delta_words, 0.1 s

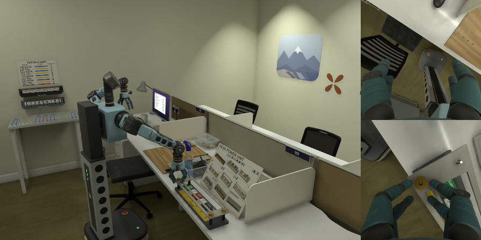R -30 834 1502, -1 100 4, 100 1 -7, 32, tips 18 -24 131, 19 25 131, -19 21 130, -19 -23 131. L -487 546 2271, 0 100 1, 83 0 -56, 112, tips 19 66 131, 19 -66 131, -19 -66 131, -19 66 131. Base. Camera 1672, -1 28 96, 100 2 0

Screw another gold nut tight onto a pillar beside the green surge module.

R right 13 down 2 away 4 ccw 40 close 1t500500500i500499500m500504501r500500500 L right 1 B500500500
